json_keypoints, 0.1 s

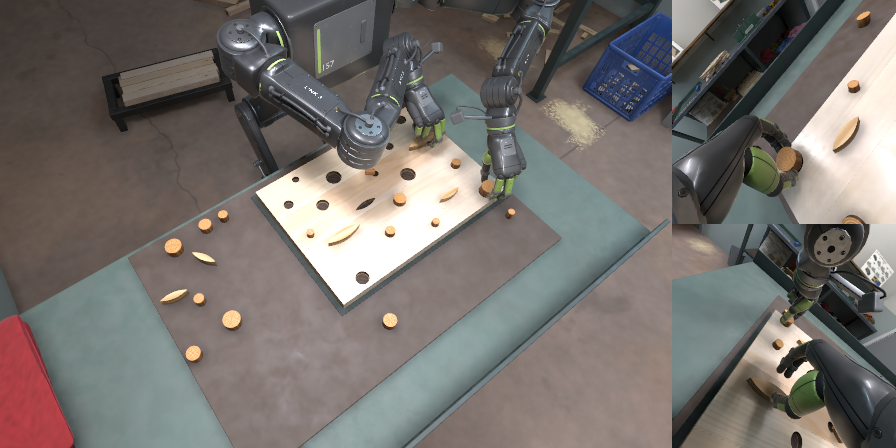R 295 118 77, 8 0 -100, 100 0 8, 29, tips 15 25 124, 24 69 125, 6 69 125, -10 41 58, -22 41 53. L 495 147 60, 3 -1 -100, -94 34 -4, 32, tips 15 -23 124, 24 -70 125, 6 -70 125, -10 -42 58, -22 -41 53. Base. Camera 785 -522 937, -41 30 -86, 59 81 0
{"right": {"points": [285.5, 118.6, 196.2, 271.0, 118.2, 74.6, 319.5, 118.0, 78.6], "thumb": [15.3, 25.3, 124.3], "index": [23.5, 68.6, 125.1], "middle": [6.5, 69.3, 125.3], "ring": [-9.9, 41.0, 58.1], "little": [-22.1, 41.2, 52.7]}, "left": {"points": [491.5, 148.4, 180.3, 471.1, 155.5, 59.5, 519.6, 137.9, 61.3], "thumb": [15.2, -23.4, 124.1], "index": [23.9, -69.8, 125.3], "middle": [6.0, -70.1, 124.7], "ring": [-10.2, -42.3, 57.8], "little": [-21.6, -40.9, 52.7]}, "base": [0.0, 0.0, 0.000]}

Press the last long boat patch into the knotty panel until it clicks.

{"right": {"points": [294.4, 118.1, 187.9, 282.0, 118.0, 66.0, 331.7, 117.7, 71.2], "thumb": [14.9, 24.7, 124.3], "index": [23.5, 69.6, 125.1], "middle": [6.5, 69.8, 125.5], "ring": [-10.0, 40.4, 62.4], "little": [-22.2, 40.2, 55.7]}, "left": {"points": [491.3, 147.5, 176.1, 477.9, 152.3, 55.5, 512.5, 139.7, 56.8], "thumb": [15.2, -25.4, 124.1], "index": [23.8, -68.8, 125.3], "middle": [6.0, -69.1, 124.7], "ring": [-10.2, -41.3, 57.8], "little": [-20.6, -40.9, 52.7]}}
